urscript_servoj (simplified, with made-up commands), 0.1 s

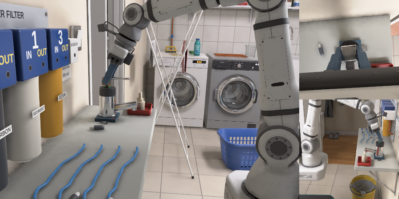R joints 23 6 100 11 50 -25, 565 -180 136, 42 -2 -91, -6 -100 0, 30. Torso joints 302. Camera 424 739 311, 0 -97 -25, -100 -1 3
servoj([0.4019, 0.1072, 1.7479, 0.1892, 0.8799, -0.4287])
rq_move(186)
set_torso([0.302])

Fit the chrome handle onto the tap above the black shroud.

servoj([0.4017, 0.1146, 1.7657, 0.1929, 0.8559, -0.4347])
rq_move(255)
